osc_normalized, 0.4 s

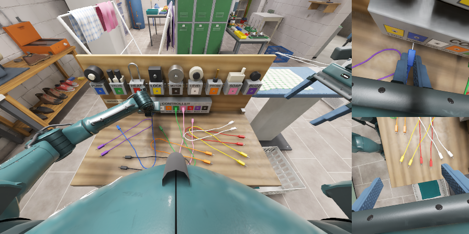R 377 -401 315, -2 43 -90, 100 0 -2, 110. L 568 134 94, 52 3 -85, 5 -100 0, 12. Base. Head 0 49. Camera 107 0 575, 66 0 -75, 0 -100 0

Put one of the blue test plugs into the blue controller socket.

[0.000, 0.000, 0.000, 0.000, 0.000, 0.000, -1.00, 0.033, 0.001, -0.048, 0.003, -0.004, -0.056, 1.00, 0.000, 0.000, 0.000, 0.000, 0.000]
